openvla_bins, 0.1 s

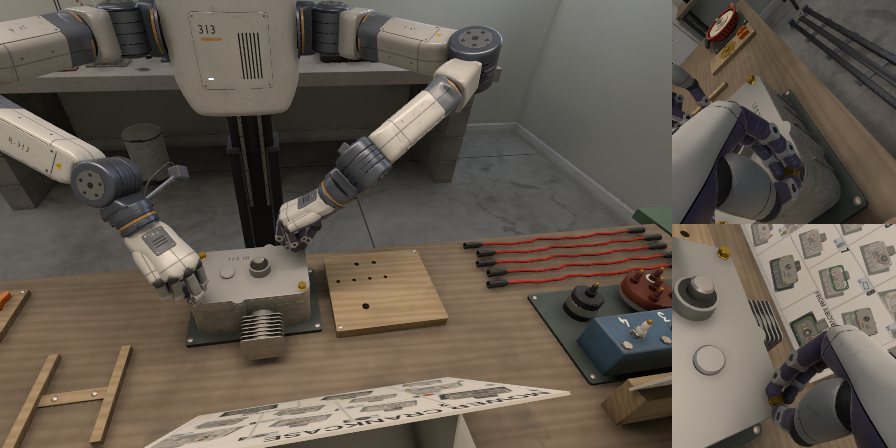R -249 119 614, 2 79 61, 80 35 -48, 1, tips 9 37 123, 24 52 125, 6 55 124, -10 43 56, -23 42 51. L -74 40 716, -8 78 63, 100 3 9, 1, tips 16 -39 122, 23 -57 125, 6 -54 124, -10 -43 56, -23 -41 51. Base. Camera 604, 3 -77 -63

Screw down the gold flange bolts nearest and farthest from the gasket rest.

128 128 128 127 153 149 1 128 127 129 128 128 128 128 128 128 128 127 130 128 128 129 128 128 128 126 152 148 0 128 128 128 128 128 128 128 128 128 128 128 128 128 128 128 128 128 128
